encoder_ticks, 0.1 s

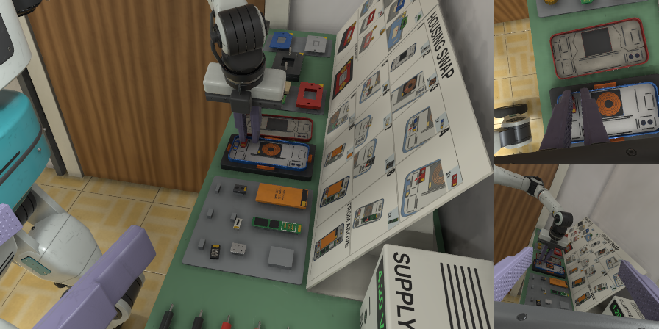R joints 15 49 19 115 -52 76 -59, 402 -206 303, 24 97 -7, 93 -21 29, 128. L joints 97 45 -104 107 -96 96 151, 441 275 33, 0 30 -95, 100 0 0, 13. Torso joints 281. Camera 564 -354 533, -15 73 -67, 98 20 0
2222,2600,2261,3359,1451,2913,1382,128,3152,2561,869,3265,955,3136,3771,13,281

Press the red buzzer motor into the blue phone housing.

2223,2600,2261,3359,1452,2913,1383,128,3159,2562,874,3269,963,3144,3771,13,280
